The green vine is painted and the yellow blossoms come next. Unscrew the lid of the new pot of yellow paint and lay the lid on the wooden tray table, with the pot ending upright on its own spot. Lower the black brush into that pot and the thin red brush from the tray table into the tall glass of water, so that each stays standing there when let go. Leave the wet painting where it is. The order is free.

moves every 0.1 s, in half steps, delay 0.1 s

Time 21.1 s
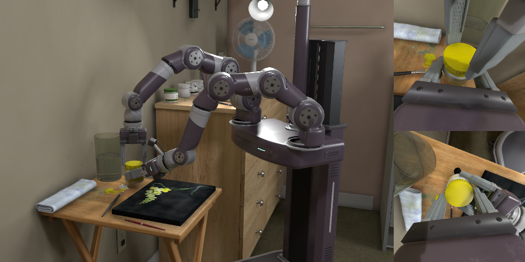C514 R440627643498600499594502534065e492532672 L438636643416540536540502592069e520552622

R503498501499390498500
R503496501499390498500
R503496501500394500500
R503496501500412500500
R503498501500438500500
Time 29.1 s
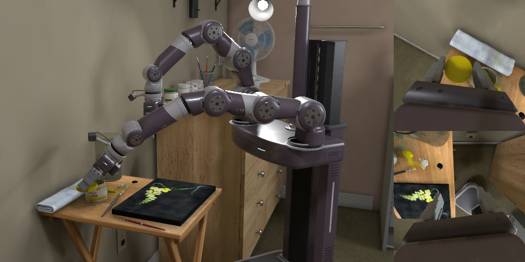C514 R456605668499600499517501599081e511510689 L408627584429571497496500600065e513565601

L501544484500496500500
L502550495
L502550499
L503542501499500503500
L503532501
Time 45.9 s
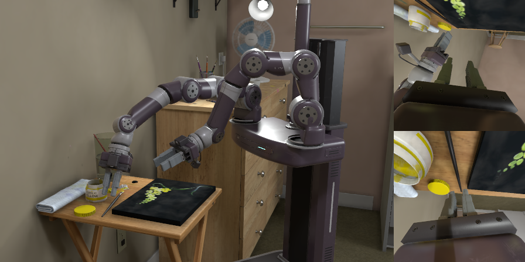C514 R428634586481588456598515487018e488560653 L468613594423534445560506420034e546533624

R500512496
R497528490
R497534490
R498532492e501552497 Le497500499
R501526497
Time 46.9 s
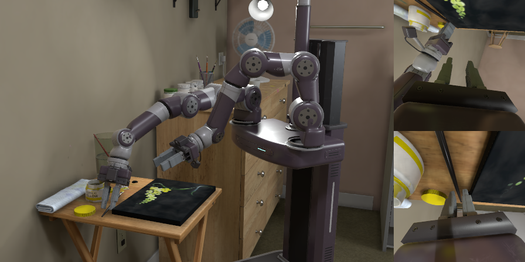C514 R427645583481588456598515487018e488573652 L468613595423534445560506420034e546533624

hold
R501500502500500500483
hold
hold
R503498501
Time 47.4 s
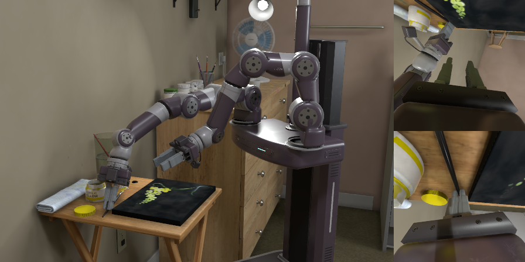C514 R427645583481588456598514487005e488574652 L468613594424534445560506420034e546533624

hold
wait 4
R501494502
R501488502
R503470501
R503456501
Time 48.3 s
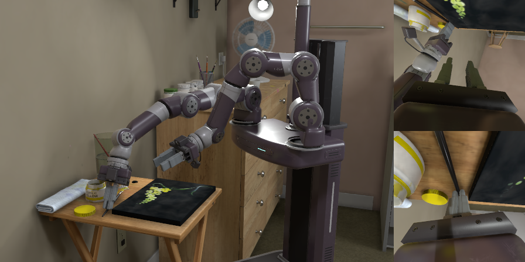C514 R427644583481588456598514487004e488571652 L468613594423534445560506420034e546533624

R503464501
R504482503
hold
hold
hold
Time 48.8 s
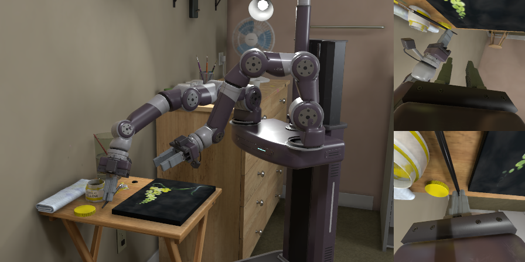C514 R427638583481588456598514487004e488567652 L468613594423534445560506420034e546533624

hold
R496482502496504504500
R489464501491508509500
R480440501485512514500
R474426502480516519500
R470426502477520521500
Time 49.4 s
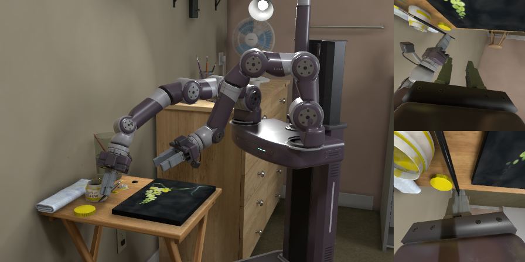C514 R423629583471582450595521479004e490555654 L468613594423534445560506420034e546533624

R468434503475520521500
R466442504476520523500
R466446504478520522500
R467448505477522521500
R467448505475522521500
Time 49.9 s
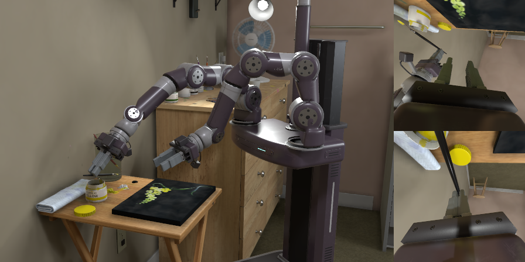C514 R414612584446561442584532456004e494548658 L468613594423534445560506420034e546533624

R467448505476520523500
R470452506476520523500
R470456506475520521500
R470462506475520521500
R470466508478520522500
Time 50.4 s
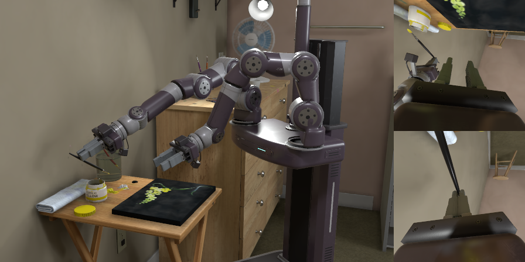C514 R405599586425535443566535434004e500563662 L468613595423534445560506420034e546533624

R474470506478520522500e501538493
R480476505482516518500e495516489
R487482502486508512500e495510489
R495494503494504505500e495508494
hold
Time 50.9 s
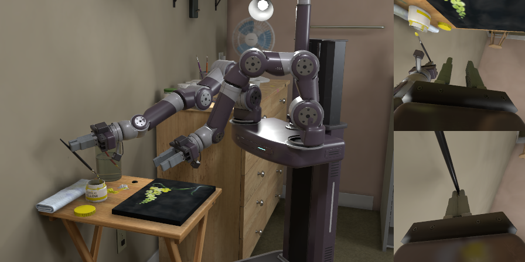C514 R399593587414514450551532420004e500569660 L468613594423534445560506420034e546533624

hold
R503498501500500500500
R503500501
R504508504
R508520507
R509534509e502516504
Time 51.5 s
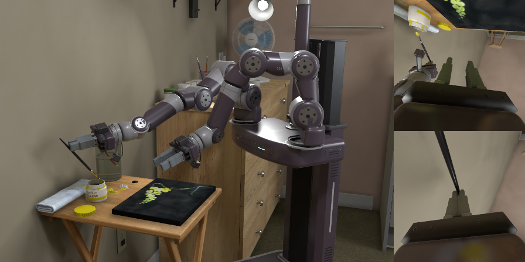C514 R399594588414513451551532420004e500570661 L468613594423534445560506420034e546533624

R508548512e499514503
R507550514e496512500 Le504504500
R509548513e496512500
R508538512e497510499
R506526508e497508499 L501496502
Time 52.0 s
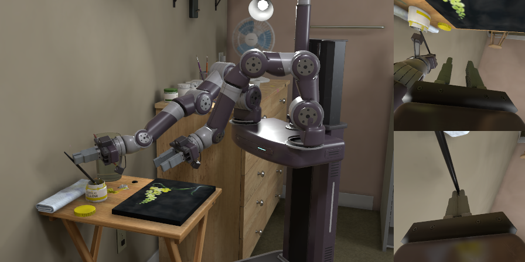C514 R401607591414513451551532420004e500573661 L468613594424534445560506420034e546533624

R505518506e497506499
R504512504e497504499
Re497502499
hold
hold
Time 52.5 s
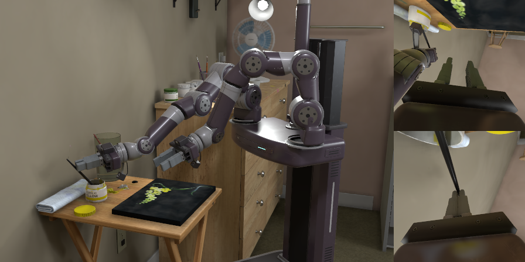C514 R402611592414513451551532420004e499574661 L468613595423534445560506420034e546533624

R503498501500500500530e496494497 Le502500499
Re496492497
hold
R506496504
R519490511
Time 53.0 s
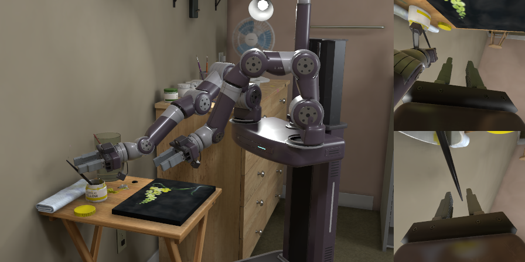C514 R402611592414513451551532420034e499572661 L468613595423534445560506420034e546533624

R531484518
R546476529
R556470537
R563466545
R564466548
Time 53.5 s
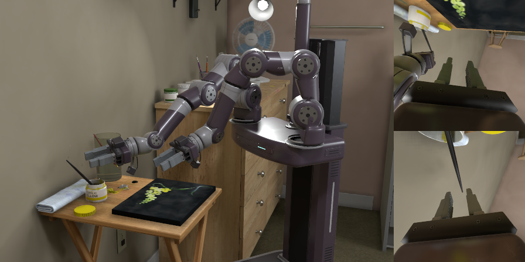C514 R413606599414513451551532420034e508560667 L468613595423534445560506420034e546533624

R563468549
R555472544
R538480530
R520488517
hold
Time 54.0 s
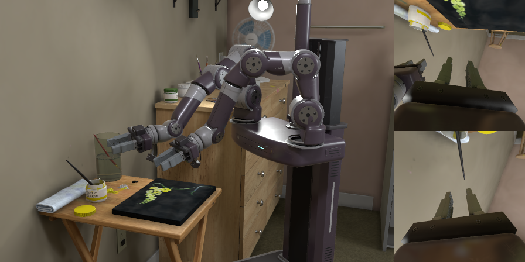C514 R427599609414513451551532420034e518550675 L468613595423534445560506420034e546533624

hold
hold
R503498501
hold
hold
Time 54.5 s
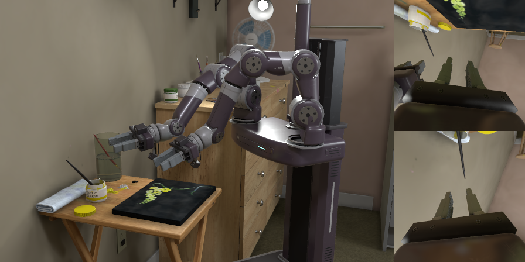C514 R427599610414513451551532420034e518550675 L468613595423534445560506420034e546533624

hold
hold
hold
hold
hold
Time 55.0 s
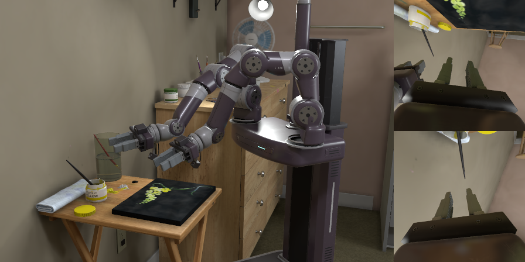C514 R427599610414513451551532420034e518550675 L468613595423534445560506420034e546533624

hold
hold
hold
hold
hold
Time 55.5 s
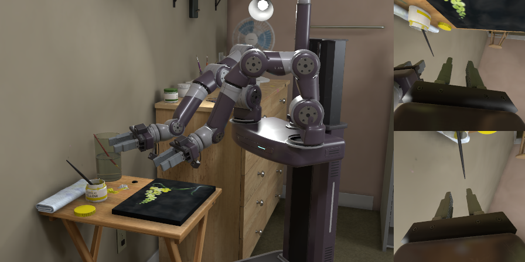C514 R427599610414513451551532420034e518550675 L468613595423534445560506420034e546533624

hold
hold
hold
hold
hold
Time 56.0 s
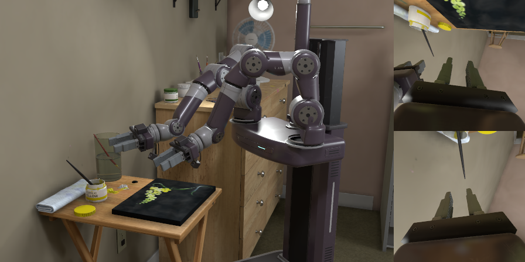C514 R427599610414513451551532420034e518550675 L468613595423534445560506420034e546533624

done
